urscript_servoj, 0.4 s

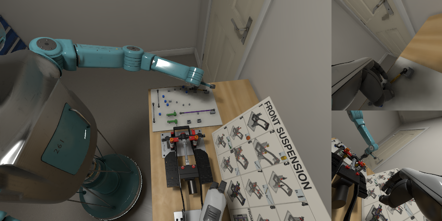R joints 49 19 -13 70 82 -68 -67, 631 -145 145, 35 45 -82, 29 79 55, 12, tips 15 33 124, 21 60 125, 4 60 125. L joints 69 28 -66 52 29 -92 104, 609 390 17, 0 0 -100, -13 -99 0, 4, tips 17 -33 107, 18 -61 108, 6 -43 74. Torso joints 324. Base. Camera 507 -228 732, -7 55 -83, 100 4 -6
servoj([0.8592, 0.3323, -0.2217, 1.2263, 1.4346, -1.1796, -1.1644]) # right
rq_move(223) # right
set_thumb([0.015, 0.033, 0.124]) # right
set_index([0.021, 0.060, 0.125]) # right
set_middle([0.004, 0.060, 0.125]) # right
servoj([1.2078, 0.4880, -1.1432, 0.9026, 0.5022, -1.6109, 1.8184]) # left
rq_move(244) # left
set_thumb([0.017, -0.033, 0.107]) # left
set_index([0.018, -0.061, 0.108]) # left
set_middle([0.006, -0.043, 0.074]) # left
set_torso([0.324])
set_base([0.000, 0.000, 0.0000])

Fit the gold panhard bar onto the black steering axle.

set_index([0.022, 0.060, 0.125]) # right
servoj([1.1952, 0.4725, -1.1449, 0.8686, 0.4937, -1.5818, 1.8214]) # left
rq_move(243) # left
